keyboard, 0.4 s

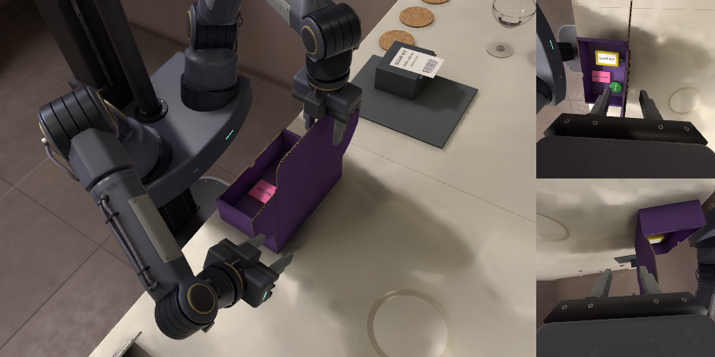R -68 764 426, 49 55 68, -79 -6 61, 50. L 35 687 630, -6 100 3, 79 7 -61, 50. Base. Camera 940, -8 79 61, 100 10 0

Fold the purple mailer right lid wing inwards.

R> d5 w9 i1 L> a16 f1 s19
